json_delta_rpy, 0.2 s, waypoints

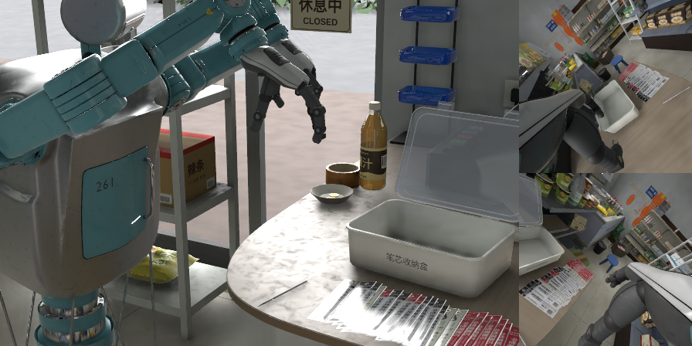R 566 -40 351, 0 0 -100, 100 0 0, 96, tips 15 -12 123, 21 106 124, 4 106 125. L 413 284 306, 0 1 -100, -100 5 0, 36, tips 16 -11 117, 16 -79 110, 6 -44 74. Camera 1152 -1132 678, -48 82 -31, 87 50 -2

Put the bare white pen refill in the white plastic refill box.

{"right": {"position": {"x": 0.1, "y": 0.1, "z": -0.2}}, "left": {"position": {"x": 17.4, "y": -37.4, "z": -38.0}, "rotation": {"roll": -0.4, "pitch": -0.2, "yaw": -1.5}, "grip": 0.25, "thumb": {"thumb_x": 1.0, "thumb_y": -8.0, "thumb_z": -11.0}, "index": {"index_x": 2.0, "index_y": 10.0, "index_z": -3.0}, "middle": {"middle_x": 0.0, "middle_y": 0.0, "middle_z": -0.1}}}
